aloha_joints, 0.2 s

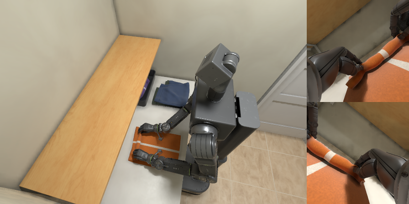R joints -1 12 -52 86 -85 -40 106, 445 8 34, 67 17 -73, 73 5 68, 0, tips 15 36 102, 18 50 106, 6 48 106, -11 40 102, -23 42 92. L joints -23 3 -3 97 -45 9 50, 432 161 35, 66 -17 -73, -73 6 -68, 0, tips 16 -36 103, 19 -50 108, 1 -44 106, -10 -38 102, -23 -40 91. Torso joints 840. Base. Camera 197 485 1134, 16 -57 -81, -97 -24 -3
[-0.406, 0.059, -0.055, 1.695, -0.779, 0.159, 0.874, 0.00, 0.016, -0.036, 0.103, 0.019, -0.050, 0.108, 0.001, -0.044, 0.106, -0.010, -0.038, 0.102, -0.023, -0.040, 0.091, -0.021, 0.207, -0.903, 1.498, -1.484, -0.704, 1.844, 0.00, 0.015, 0.036, 0.102, 0.018, 0.050, 0.106, 0.006, 0.048, 0.106, -0.011, 0.040, 0.102, -0.023, 0.042, 0.092, 0.840, 0.000, 0.000, 0.000]

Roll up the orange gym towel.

[-0.367, 0.095, -0.091, 1.672, -0.772, 0.103, 0.899, 0.00, 0.019, -0.072, 0.078, 0.015, -0.018, 0.091, 0.005, -0.030, 0.098, -0.010, -0.039, 0.102, -0.023, -0.040, 0.091, -0.009, 0.200, -0.886, 1.489, -1.432, -0.677, 1.803, 0.00, 0.019, 0.070, 0.079, 0.016, 0.023, 0.093, 0.004, 0.034, 0.099, -0.011, 0.040, 0.102, -0.023, 0.042, 0.092, 0.840, 0.000, 0.000, 0.000]
